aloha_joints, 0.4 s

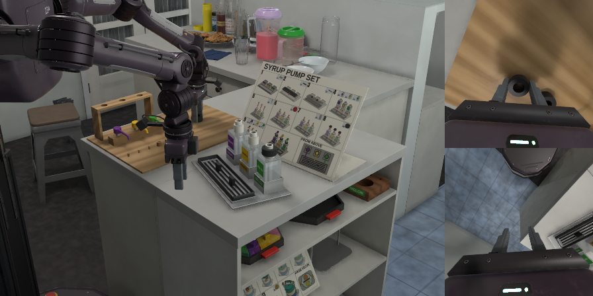R joints 100 33 -118 96 -67 6 155, 490 -156 159, 0 0 -100, 4 100 0, 40. L joints 78 62 -123 53 -50 20 -104, 442 588 23, 0 0 -100, -25 -97 0, 42. Torso joints 815. Base. Camera 680 -1274 783, -7 90 -43, 100 7 -1
[1.360, 1.074, -2.154, 0.918, -0.864, 0.349, -1.814, 0.38, 1.750, 0.569, -2.058, 1.681, -1.166, 0.103, 2.707, 0.37, 0.815, 0.000, 0.000, 0.000]

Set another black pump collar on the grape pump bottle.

[1.442, 1.135, -2.145, 1.005, -0.932, 0.294, -1.814, 0.29, 1.751, 0.570, -2.058, 1.682, -1.166, 0.103, 2.707, 0.37, 0.815, 0.000, 0.000, 0.000]
